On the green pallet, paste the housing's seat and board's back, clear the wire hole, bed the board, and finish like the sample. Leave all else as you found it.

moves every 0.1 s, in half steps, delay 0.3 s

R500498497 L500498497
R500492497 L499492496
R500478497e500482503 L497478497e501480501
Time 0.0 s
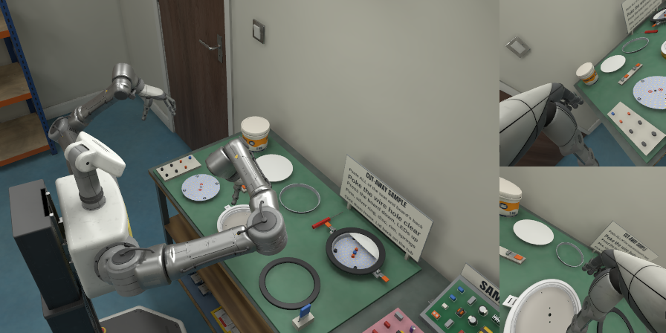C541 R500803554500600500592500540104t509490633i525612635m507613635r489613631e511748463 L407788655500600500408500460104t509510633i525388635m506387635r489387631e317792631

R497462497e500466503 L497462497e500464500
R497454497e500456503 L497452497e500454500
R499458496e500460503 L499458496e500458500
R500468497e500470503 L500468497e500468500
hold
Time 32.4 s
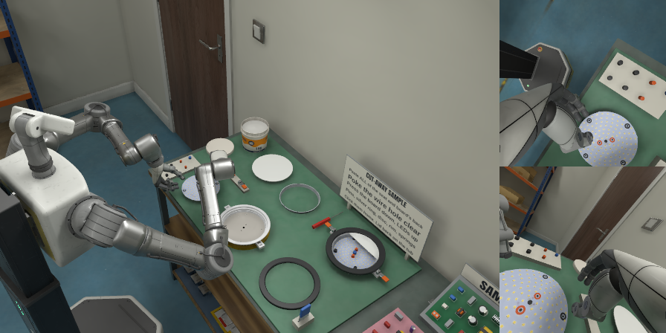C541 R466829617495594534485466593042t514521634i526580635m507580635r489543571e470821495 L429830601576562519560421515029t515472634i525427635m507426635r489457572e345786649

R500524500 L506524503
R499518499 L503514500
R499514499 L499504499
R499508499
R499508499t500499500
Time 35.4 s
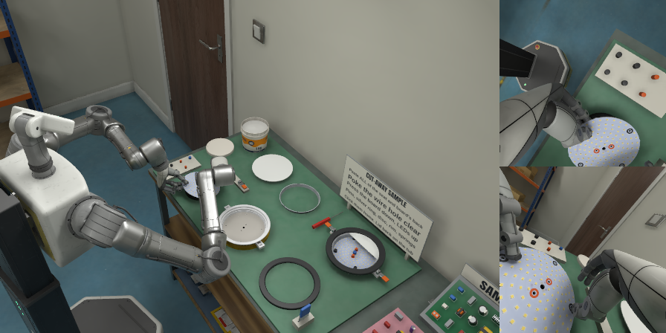C541 R466837617495594534485466593043t514520634i526580635m507580635r489543571e467824493 L433835602576562519560421515002t516464634i526445635m507445635r489457571e346789648

Lt502475489i496514494m499513492r500500497
R497492500t500500501 Lt505463481i495518491m498518489r500500497
R497478500 Lt506455473i493522488m496521486r500500497
R508460489497500500500t500503500i500498500m500498500 L497490500t506456473i494523487r500500497
R527446464494500500500t501505499e528468486 L497476500t506455473i493525487m497523485r500500497
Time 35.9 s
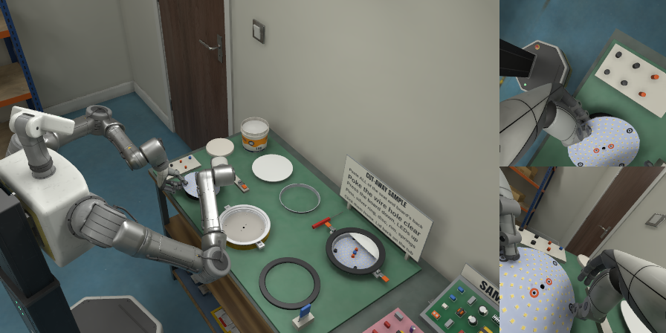C541 R466837617495594534485466593043t514520634i526580635m507580635r489543571e467824493 L433835602576562519560421515000t517460634i525447635m509446634r489457569e346789648

R542444443493498499500t501514497i499493499m500494498r500500498 L499460499t506456473r500499497
R552454427489496497500t500502500i500499500m500499500r500501500 L504446499t506456473i492525486r500499497
R559460420487496499500t499497501r500500501 L510430501497496503500t506455473r500499497e521460501
R560462419487496499500r500500501 L517414505496492507500t506455472m498521485r500499498e534446497
R557466416489494497500 L518410510493482516500t506454472i493522488r500499498e542436494
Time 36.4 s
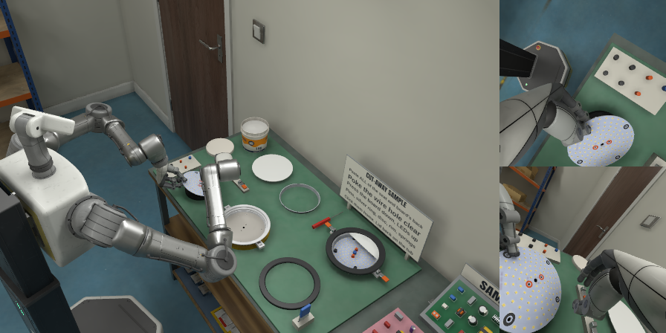C541 R473826608495595530484470594030t515529633i525575635m507576634r489543570e473818490 L433830602577562519560421515000t517459633i525448635m506448634r489456564e346786648

R556470412489494497500 L513416510489472526500t506454472m498520486r500499499e547426490
R554474408490494499500 L506426508485466530500t506454471r500498499e541410490
R550478403490492499500 L504434510482462530500t506454472i493523487e534416488
R547484398490492499500e505474463 L503442511480462528500t506454472e528426486
R544488395493492499500e496468426 L502452513479462527500t506454472e520434488
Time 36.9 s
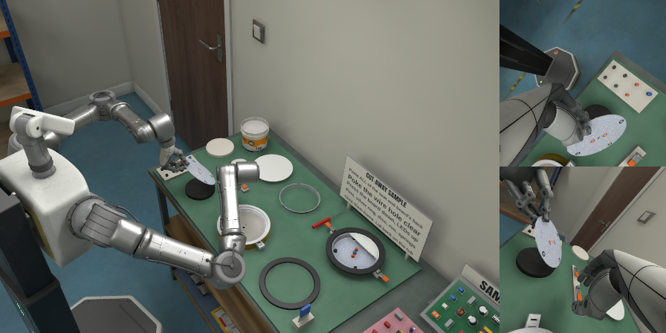C541 R488818586496598520480480596037t514524634i525577635m507577635r489544571e481803473 L436809605563573525567432530000t517460633i525448635m506448634r489454561e355771648

R541492392496492499500 L500462514476460524500t506454472e513454490
R541492389496490499500 L499468513475460520500t506454472
R540494391494490500500 L497476514472460517500t506454472
R540494391493490499500 L497482517473460516500t506454472
R540494391493490499500 L497486517472460514500t505454472
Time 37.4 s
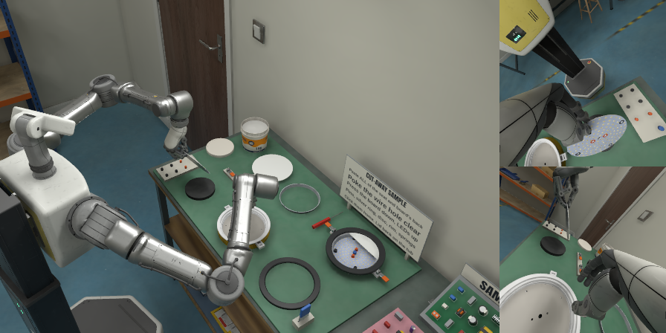C541 R501814558497599514472485595037t514524634i526577635m507577635r489544571e481793452 L436797607533591526564458565000t517460633i525448635m506448634r489453560e361752645

R541494389496492499500 L499490516470460513500t505454472
R541494389496492499500 L497492517470460513500t505454472
R541494389493490499500 L495494517472460512500t505454472
R541494389493490499500 L495496517469460509500t505454472m498519487e475520514
R540494391494492500500 L493500518468462507500t505454472e470530519
